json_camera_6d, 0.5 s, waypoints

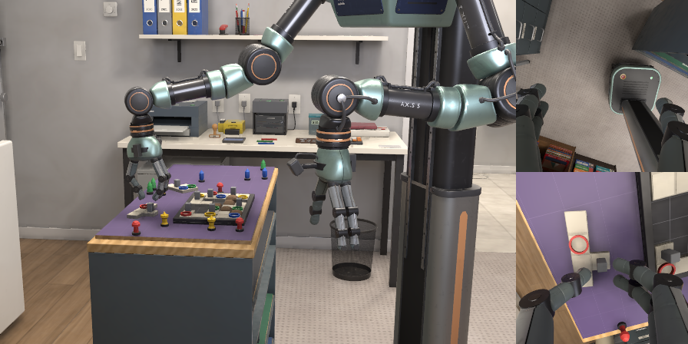R -275 54 1619, 8 98 19, 96 -2 -28, 26, tips 0 -22 146, 12 21 147, -12 21 147. L 129 100 1133, -1 98 21, -30 -20 93, 126, tips 0 75 145, 12 -74 147, -12 -74 147. Base. Camera 464, 1 -98 -21
{"right": {"position": [-0.275, 0.054, 1.619], "rotation": [0.274, -0.206, 0.939, 0.958, -0.022, -0.285], "gripper": 0.026, "thumb": [0.000, -0.022, 0.146], "index": [0.012, 0.021, 0.147], "middle": [-0.012, 0.021, 0.147]}, "left": {"position": [0.129, 0.100, 1.133], "rotation": [-0.955, 0.057, -0.290, -0.296, -0.204, 0.933], "gripper": 0.126, "thumb": [0.000, 0.075, 0.145], "index": [0.012, -0.074, 0.147], "middle": [-0.012, -0.074, 0.147]}, "base": [0.000, 0.000, 0.000]}

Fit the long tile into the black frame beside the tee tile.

{"right": {"position": [-0.275, 0.074, 1.623], "rotation": [0.274, -0.199, 0.941, 0.959, -0.018, -0.283], "gripper": 0.013, "thumb": [0.000, -0.015, 0.146], "index": [0.012, 0.014, 0.147], "middle": [-0.012, 0.013, 0.147]}, "left": {"position": [0.128, 0.100, 1.133], "rotation": [-0.955, 0.057, -0.290, -0.296, -0.203, 0.933], "gripper": 0.126, "thumb": [0.000, 0.075, 0.145], "index": [0.012, -0.074, 0.147], "middle": [-0.012, -0.074, 0.147]}, "base": [0.000, 0.000, 0.000]}
